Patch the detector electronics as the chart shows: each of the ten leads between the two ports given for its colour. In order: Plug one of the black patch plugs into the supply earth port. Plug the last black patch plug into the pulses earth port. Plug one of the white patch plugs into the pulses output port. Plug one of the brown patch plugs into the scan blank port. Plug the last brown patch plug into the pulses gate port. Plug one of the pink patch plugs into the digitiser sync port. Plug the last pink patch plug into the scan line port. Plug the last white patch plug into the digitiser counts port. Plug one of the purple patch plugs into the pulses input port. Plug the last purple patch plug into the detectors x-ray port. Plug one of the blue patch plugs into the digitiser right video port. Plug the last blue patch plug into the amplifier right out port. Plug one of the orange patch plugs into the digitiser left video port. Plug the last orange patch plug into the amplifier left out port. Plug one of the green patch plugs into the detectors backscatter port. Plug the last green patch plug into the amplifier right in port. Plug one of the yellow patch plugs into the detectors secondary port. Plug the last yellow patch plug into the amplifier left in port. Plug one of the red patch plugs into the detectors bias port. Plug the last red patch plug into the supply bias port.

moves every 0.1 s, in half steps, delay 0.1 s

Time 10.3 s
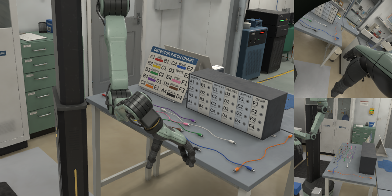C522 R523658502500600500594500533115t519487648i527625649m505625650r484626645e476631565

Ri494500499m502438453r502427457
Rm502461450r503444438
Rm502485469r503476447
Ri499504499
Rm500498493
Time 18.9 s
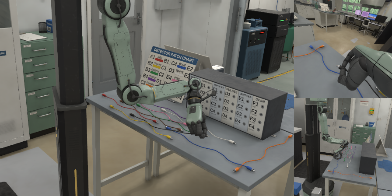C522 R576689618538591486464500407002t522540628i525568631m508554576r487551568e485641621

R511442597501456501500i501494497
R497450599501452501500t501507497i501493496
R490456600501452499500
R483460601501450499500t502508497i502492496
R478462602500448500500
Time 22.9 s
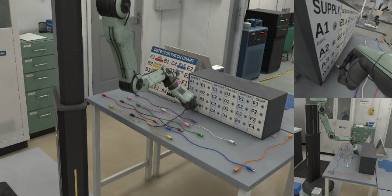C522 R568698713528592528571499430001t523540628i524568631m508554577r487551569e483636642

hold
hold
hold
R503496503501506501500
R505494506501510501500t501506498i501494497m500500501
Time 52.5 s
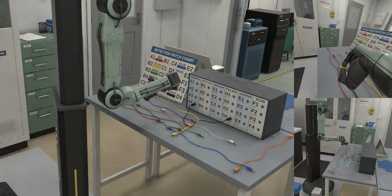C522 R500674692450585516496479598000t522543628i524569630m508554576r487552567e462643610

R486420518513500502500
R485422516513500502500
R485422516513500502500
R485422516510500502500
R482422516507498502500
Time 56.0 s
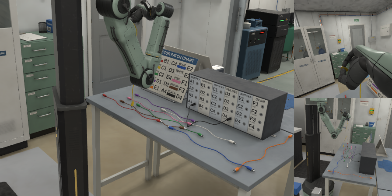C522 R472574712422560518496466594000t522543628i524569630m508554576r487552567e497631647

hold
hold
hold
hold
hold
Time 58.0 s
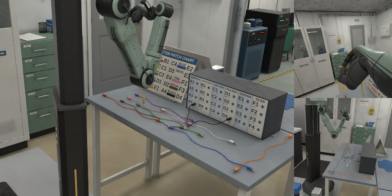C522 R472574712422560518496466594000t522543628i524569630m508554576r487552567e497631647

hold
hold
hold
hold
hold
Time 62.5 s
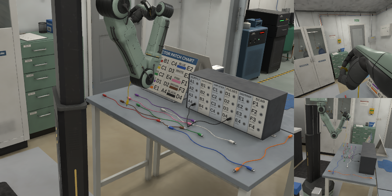C522 R472574712422560518496466594000t522542629i524568631m508554576r487551568e497631647

Rt500506498
hold
Ri501494497
hold
hold
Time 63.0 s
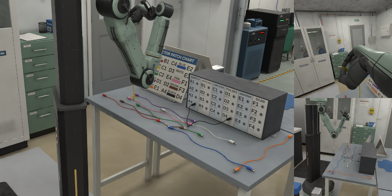C522 R472574712422560518496466594000t522542629i524569631m508554576r487552567e497631647

Rt501506497
hold
hold
Ri501493496
hold
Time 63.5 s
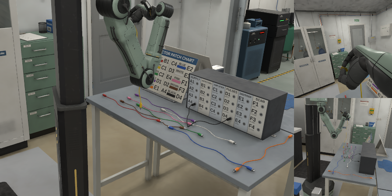C522 R472574712422560518496466594000t522542629i524569631m508554576r487552567e497631647

hold
Rt501507497
hold
hold
hold
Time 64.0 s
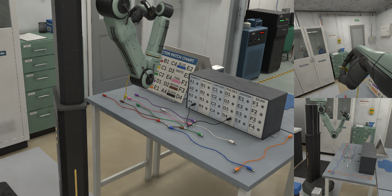C522 R472574712422560518496466594000t522543629i524569631m508554576r487552567e497631647

hold
hold
hold
hold
hold
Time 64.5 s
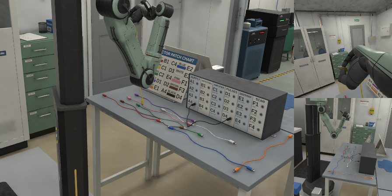C522 R472574712422560518496466594000t522543629i524569631m508554576r487552567e497631647

hold
hold
hold
hold
hold
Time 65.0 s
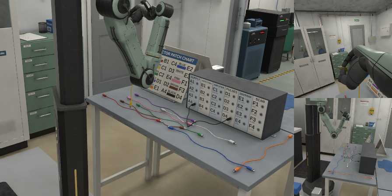C522 R472574712422560518496466594000t522543629i524569631m508554576r487552567e497631647

hold
hold
hold
hold
hold
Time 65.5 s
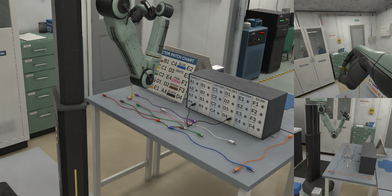C522 R472574712422560518496466594000t522543629i524569631m508554576r487552567e497631647

hold
hold
hold
hold
hold
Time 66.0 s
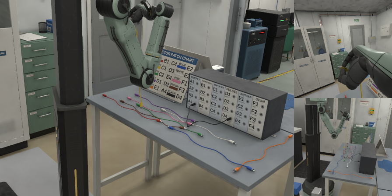C522 R472574712422560518496466594000t522543629i524569631m508554576r487552567e497631647

hold
hold
hold
hold
hold
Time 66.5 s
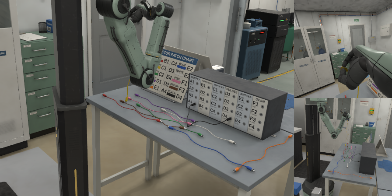C522 R472574712422560518496466594000t522543629i524569631m508554576r487552567e497631647

hold
hold
hold
hold
hold
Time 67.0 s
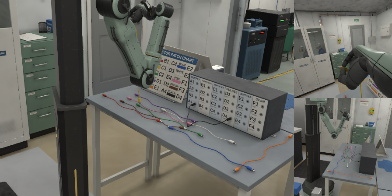C522 R472574712422560518496466594000t522543629i524569631m508554576r487552567e497631647

hold
hold
hold
hold
hold
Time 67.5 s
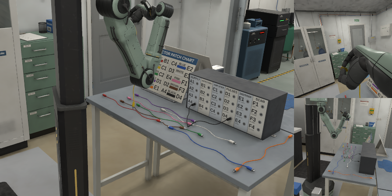C522 R472574712422560518496466594000t522543629i524569631m508554576r487552567e497631647

hold
hold
hold
hold
hold
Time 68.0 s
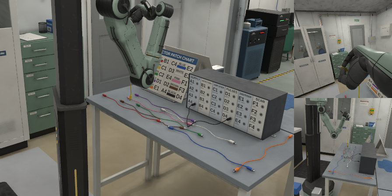C522 R472574712422560518496466594000t522543629i524569631m508554576r487552567e497631647

hold
hold
hold
hold
hold
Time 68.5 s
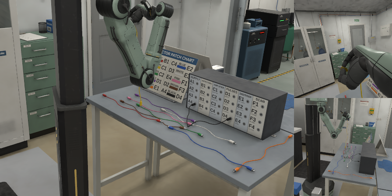C522 R472574712422560518496466594000t522543629i524569631m508554576r487552567e497631647

hold
hold
hold
hold
hold
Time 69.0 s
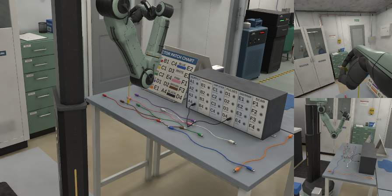C522 R472574712422560518496466594000t522543629i524569631m508554576r487552567e497631647

hold
hold
hold
hold
hold
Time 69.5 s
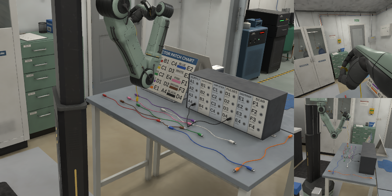C522 R472574712422560518496466594000t522543629i524569631m508554576r487552567e497631647

hold
hold
hold
hold
R506498486503500503500
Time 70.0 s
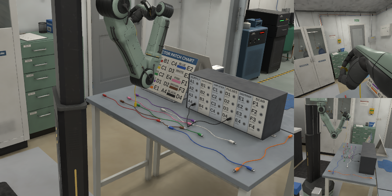C522 R472574712422560518496466594000t522543629i524569631m508554576r487552567e497631647

R515496468505500506500
R528496441509500510500
R540494419512498513500
R548494409515500514500t501508496i502491495
R551494409516502512500
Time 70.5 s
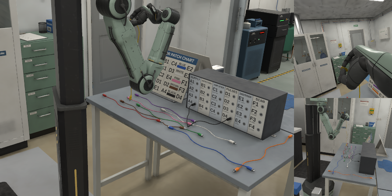C522 R479572698418552523499458591000t522543629i524569631m508554576r487552567e497634637

R552496414518506508500
R553496418518510505500
R553498418515512502500
R554500420514514501500
R556500421511516501500
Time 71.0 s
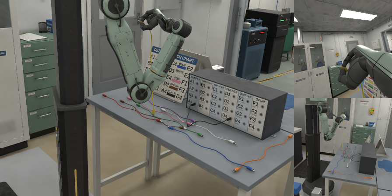C522 R494571675419542540511443582000t522543629i525568631m508554576r487552567e494638619

R558502421510520499500
R558506421509520498500
R560518420504520499500
R563534420501522499500
R546558443500520500500
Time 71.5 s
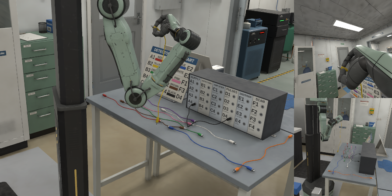C522 R511573653430538560527437572000t522543629i525568631m508554576r487552567e492639608

R515586484496514501500
R483596526490506504500
R457588557486500505500
R445576570483496505500
R443568572481492506500
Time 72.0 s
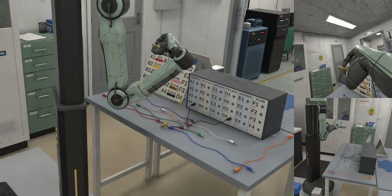C522 R509596657434540563536443574000t522543629i525568631m508554576r487552567e473643610

R443562572481488506500
R445558570478486506500
R446556569478484506500
R449554566480486504500
R451552565480486502500
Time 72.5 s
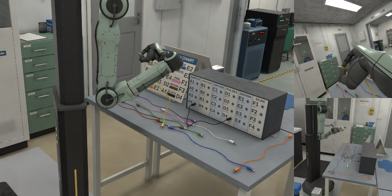C522 R493613676423545545527460588000t522543629i525568631m508554576r487552567e457643610

R451550562480488499500
R452550564479490497500
R451552565479494495500
R449552566479498492500
R450550564479500489500
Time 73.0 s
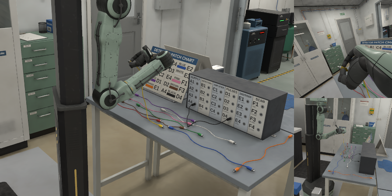C522 R478629693419554525516479596000t522543629i525568631m508554576r487552567e457643607

R453548561481504485500
R456548558483506483500
R456546558484508482500
R456546558488512481500
R457546557490512480500
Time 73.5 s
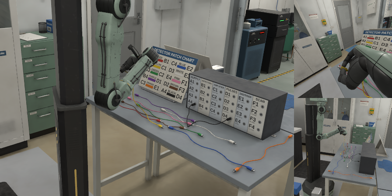C522 R465643709429568516517495598000t522543629i525568631m508554576r487552567e459643604

R456546555491514481500
R457548557493518483500
R457550557493522483500
R454552560494524484500
R451554559497526487500
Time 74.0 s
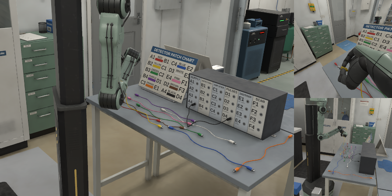C522 R453658724444581517531501595000t522543629i525568631m508554576r487552567e463643604

R451560562498528489500
R448566565498530489500
R447572566498532491500
R447576566498532494500
R450578564498530494500
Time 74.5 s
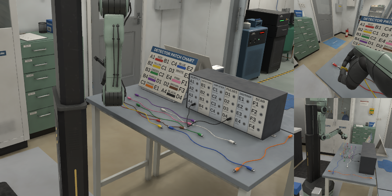C522 R440678741458587526555501584000t522543629i525568631m508554576r487552567e465643613

R454578557498526491500
R459578550495522491500
R463576543493518493500
R473562532495514494500
R483540520498508494500
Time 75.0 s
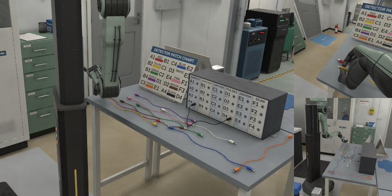C522 R429700755471591529571500571000t522543629i525568631m508554576r487552567e457641632

R491524514499506496500
R494518508497504497500
R495510507
hold
hold
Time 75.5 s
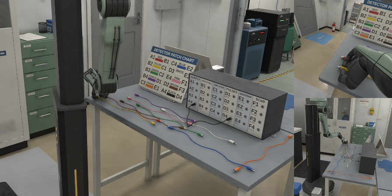C522 R427706757475593528574500568000t522543629i525568631m508554576r487552567e453638639

hold
hold
Rt500504499i500496498
Rt501500500i500499500
Rt500499500i500501500
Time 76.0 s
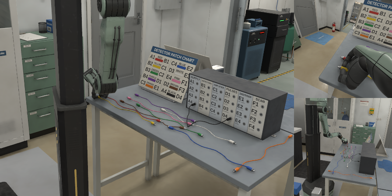C522 R427706757475593528574500568000t522542629i524569631m508554576r487552567e453638640

hold
Rt500499499i500501499
Rt500499500i500501500
Rt500495500i500505500m500500501r500500501
Rt500491502i499509500m500499506r500498505
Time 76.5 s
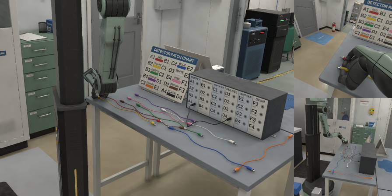C522 R427706757475593528574500568002t522541629i525570631m508554576r487552567e453638640

Rt500491501i499509500m500500507r500499506
Rt500495500i499506500m500500507r500499506
Ri499503500m500500507r500499506
Rm500499506r500498505
R506490495500508500500r500498505
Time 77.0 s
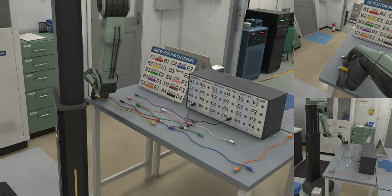C522 R427706757475593528574500568016t522532629i523580631m508553586r487550576e453638640

R516470485500518500500m500500502
R537462470500530500500
R567466449500542500500
R586476434500548500500
R592482429500548500500
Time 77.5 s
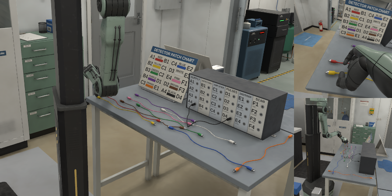C522 R438698749483592534589500546016t522532629i523581631m508553589r487548580e455640634

R593488428500546500500
R595490429500544500500
R595492429499544499500
R596492428499542499500
R596494428499540499500
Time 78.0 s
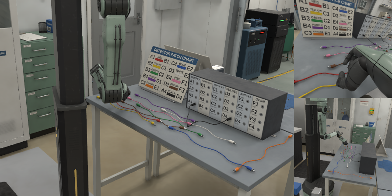C522 R465695730498592539600500505016t522532629i523581631m508553589r487548580e462642621

R598494426499540499500
R598494429499540499500
R598496429499540499500
R596496428499540499500
R598496426500540497500
